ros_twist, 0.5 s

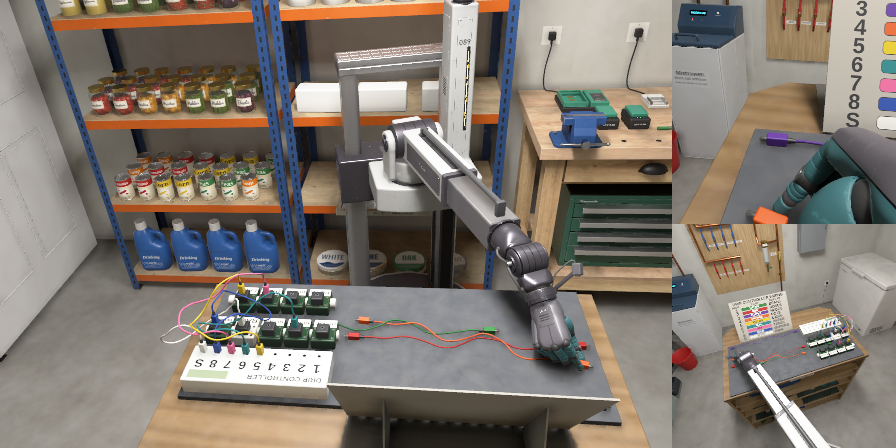R 895 177 27, 25 52 -82, 90 -43 0, 0, tips 17 36 123, 16 61 122, 7 32 69, -8 29 64, -17 31 55. Base. Camera 1678 -334 925, -84 4 -54, 9 99 -7

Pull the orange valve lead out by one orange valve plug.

twist: {linear: {x: 0.000, y: 0.000, z: 0.000}, angular: {x: 0.00, y: 0.00, z: 0.00}}
gripper: {position: 0.009}
thumb: {thumb_x: -0.002, thumb_y: -0.018, thumb_z: -0.001}
index: {index_x: -0.002, index_y: 0.017, index_z: 0.003}
middle: {middle_x: 0.000, middle_y: 0.003, middle_z: 0.014}
ring: {ring_x: 0.002, ring_y: 0.000, ring_z: 0.013}
little: {little_x: -0.001, little_y: 0.000, little_z: 0.009}
cmd_vel: {linear: {x: 0.000, y: 0.000}, angular: {z: 0.000}}
